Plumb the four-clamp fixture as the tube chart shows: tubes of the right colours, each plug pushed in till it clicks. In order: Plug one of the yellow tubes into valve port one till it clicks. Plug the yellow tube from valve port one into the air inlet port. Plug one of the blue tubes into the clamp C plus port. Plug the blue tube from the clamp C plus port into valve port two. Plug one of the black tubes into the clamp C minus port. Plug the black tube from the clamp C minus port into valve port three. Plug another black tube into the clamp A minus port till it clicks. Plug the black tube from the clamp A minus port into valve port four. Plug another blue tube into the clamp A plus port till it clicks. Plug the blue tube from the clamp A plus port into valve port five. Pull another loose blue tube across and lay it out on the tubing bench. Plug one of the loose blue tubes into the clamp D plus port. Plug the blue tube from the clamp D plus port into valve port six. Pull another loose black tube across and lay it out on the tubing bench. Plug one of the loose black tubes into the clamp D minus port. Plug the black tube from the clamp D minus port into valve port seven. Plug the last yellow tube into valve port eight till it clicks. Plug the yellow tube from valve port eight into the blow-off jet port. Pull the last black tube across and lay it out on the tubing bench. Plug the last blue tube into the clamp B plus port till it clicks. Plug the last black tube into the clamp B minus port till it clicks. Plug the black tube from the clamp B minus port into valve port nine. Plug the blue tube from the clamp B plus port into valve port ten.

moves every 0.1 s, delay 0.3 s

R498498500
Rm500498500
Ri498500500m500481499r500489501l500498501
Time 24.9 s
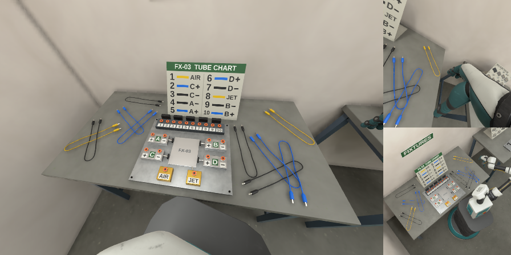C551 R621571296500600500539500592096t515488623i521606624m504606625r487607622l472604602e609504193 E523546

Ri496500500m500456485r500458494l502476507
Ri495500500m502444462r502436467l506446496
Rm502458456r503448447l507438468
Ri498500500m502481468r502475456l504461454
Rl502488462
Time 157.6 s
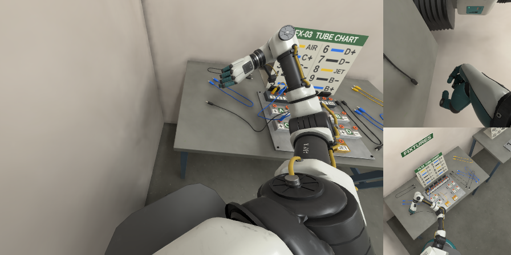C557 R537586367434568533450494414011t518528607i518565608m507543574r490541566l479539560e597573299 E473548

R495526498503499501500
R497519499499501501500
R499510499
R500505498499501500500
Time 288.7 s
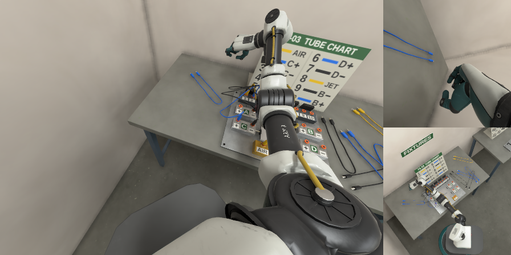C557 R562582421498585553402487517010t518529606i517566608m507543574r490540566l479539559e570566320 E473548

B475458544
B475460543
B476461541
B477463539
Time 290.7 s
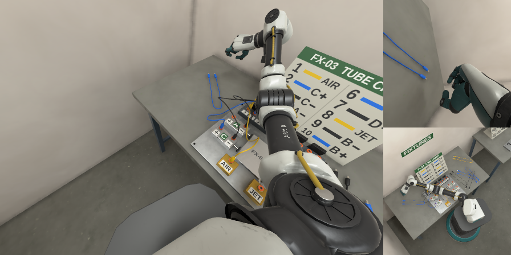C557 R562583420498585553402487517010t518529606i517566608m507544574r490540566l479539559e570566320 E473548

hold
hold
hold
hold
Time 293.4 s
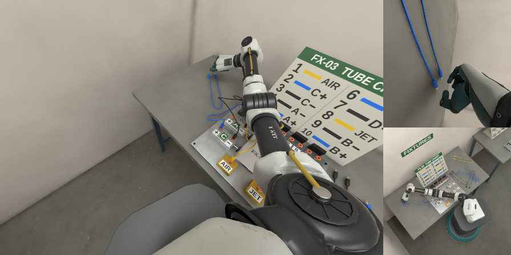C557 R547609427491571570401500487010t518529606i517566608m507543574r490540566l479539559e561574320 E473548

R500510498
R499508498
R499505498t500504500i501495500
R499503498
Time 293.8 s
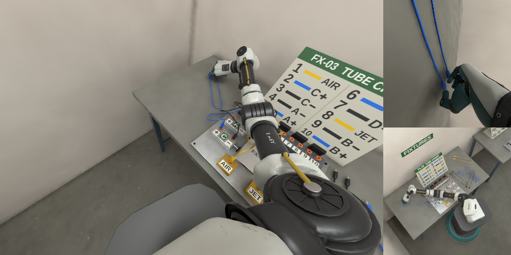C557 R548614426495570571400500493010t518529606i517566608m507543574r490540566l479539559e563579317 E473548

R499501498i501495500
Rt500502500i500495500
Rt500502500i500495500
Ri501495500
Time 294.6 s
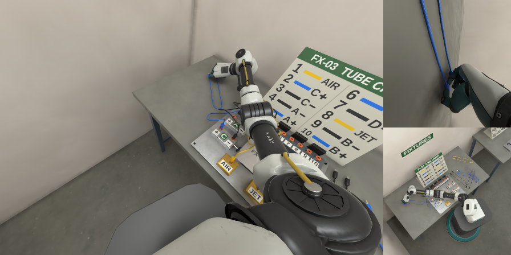C557 R547617427495570571400499493002t517533606i518559608m507543574r490540566l479539559e562579318 E473548

R499485497500500499500t501510495i502490495m500500497r500500497
R499482498t500506497i501493497m500500497r500500497l501501498
R499481498m500500497l501501498
R500486498m500500497r500500497l500500498
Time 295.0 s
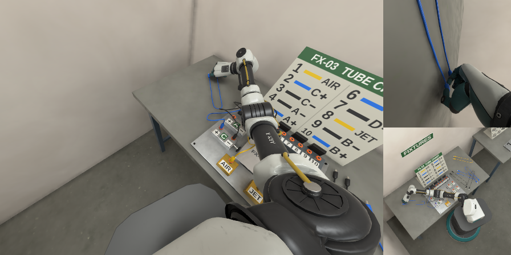C557 R548615426495571571400500493001t518534606i519558607m507544571r490540564l479540557e562580317 E473548

R500493498m500500497r500500497l500500498
hold
Rm500500497r500501497l500501498
hold
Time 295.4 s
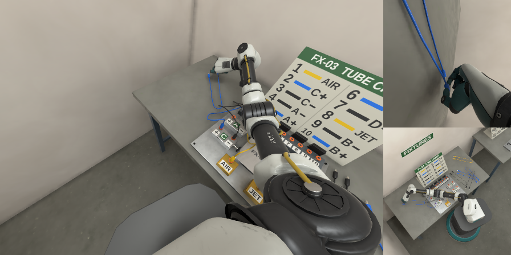C557 R547609426496571571400500493002t518534606i518558608m507544567r490540560l479540554e563579318 E473548

R499491497500499500500
R500479495501497501500m500501498r500501499l500501499
R501462492502495501500
R501449487502492500500
R501440480501489500500r499501499
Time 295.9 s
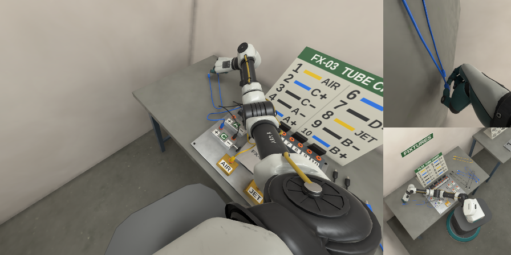C557 R547608426495571570400500492002t518534606i518558608m507544564r490541557l478541552e564578318 E473548

R502437474500487499500t501508496i502492495
R504444464498485497500t501510495i502490494r500501499
R504457451494482496500t501511495i502489494
R505473441491480494500t501513494i502487493
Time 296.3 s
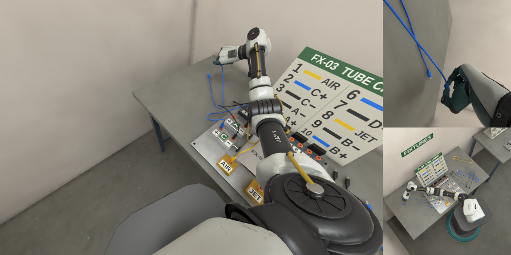C557 R547591422487569571402500483002t518534606i518558608m507545563r490542557l478542551e568574318 E473548

R506487436490479492500t501514492i503486492
R506495433491480491500t501515492i502485491
R506498432493483490500t502516491i500484490
R505499432489488491500
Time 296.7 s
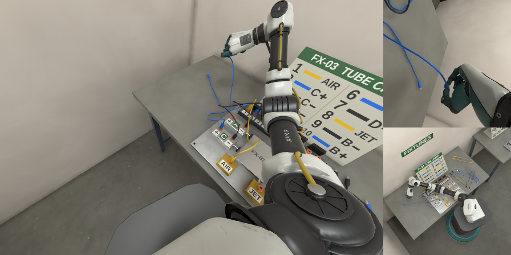C557 R549573400475576560410504457001t518535606i521557608m507545563r490542556l478542551e581569314 E473548

R504499435481496492500
R504500442474504493500
R504500452471509494500
R503502461470512495500
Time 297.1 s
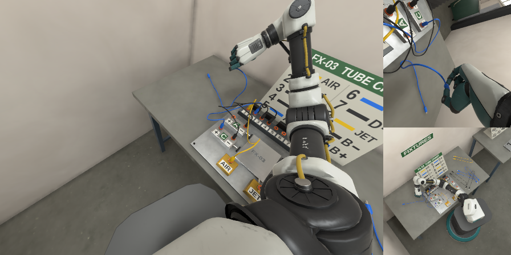C557 R551573377474584547421510439001t517535606i519558609m507545563r490543556l478542551e595567304 E473548

R502503468470514495500
R502505473471515495500
R502506478472515495500t502512493i502487492r499501500
R502507482472515496500t502507496i501492495r499501499
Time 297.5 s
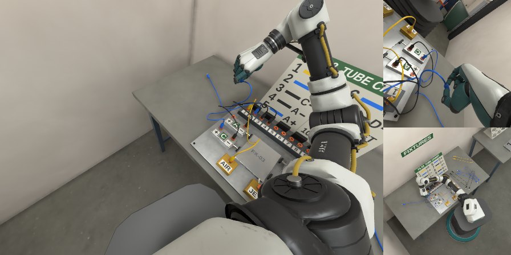C557 R553574354486599510414493449001t517534606i519558609m507545563r490542556l478542551e604559297 E473548

R501509484471515496500i500492495
R501509487472515496500t502507497i498492495
R501510488473515496500
R501512489473516495500
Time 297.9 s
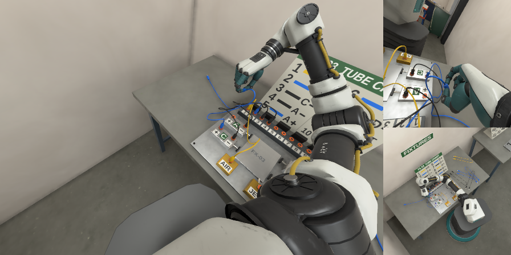C557 R554577345491597477406484470001t517535606i522557609m507545563r490543556l478542551e605560296 E473548

R501514491473516495500
R501519493478515493500
R501527494486513490500
R500531494492510490500
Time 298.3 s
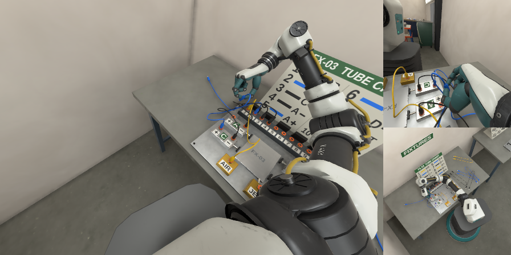C557 R554582339486579440401485502002t518534607i519557608m507545563r489543555l478542551e605563294 E473548

R500528496496506494500t501509495
R500520498498504497500t501511494i501490494
R500511499t500510495
R500504499t500509496i502492496
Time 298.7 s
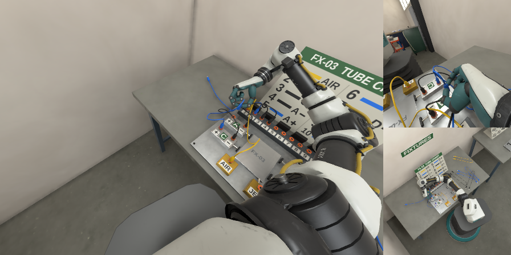C557 R555593336483567428402498521002t518534607i519557608m507545563r489543555l478542551e607564291 E473548

hold
hold
hold
hold
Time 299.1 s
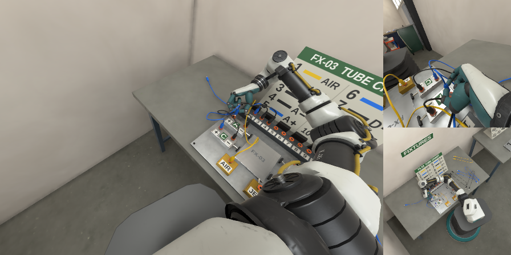C557 R555598336483567428403500523002t518534607i518557608m507545563r489543555l478542551e607565291 E473548

hold
R500499499
hold
hold
hold
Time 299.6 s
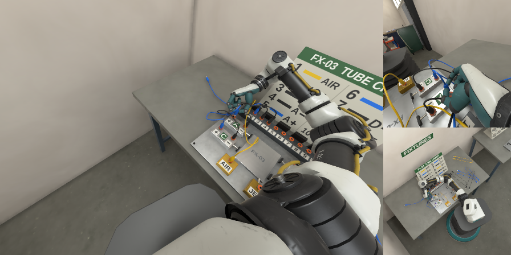C557 R555598336483567428403500523002t518534607i519557609m507545563r489543555l478542551e607565291 E473548

R499499499
R500501501498501501500
R500503502497501502500t500508497
R500504502497500502500t501508496
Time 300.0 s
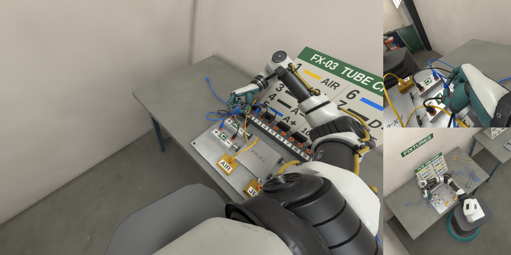C557 R555598337483567428403500523002t518534607i519557609m507545563r489543555l478542551e607565291 E473548

R499504500t501509495i501491494
R499503499t501511495i501489494
R499501498t501512494i502488493
R499500498t501514492i503487492
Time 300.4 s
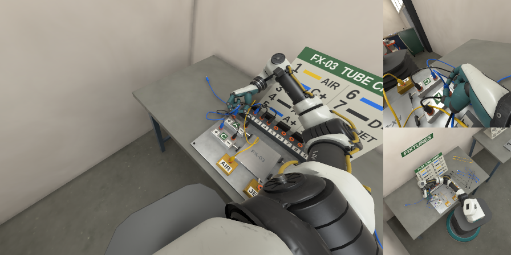C557 R555600338481564425403499524002t518534607i519557609m507545563r489543555l478542551e604570292 E473548

R500500498t501515491i502486491
Rt501515492
R500500499
R500500499
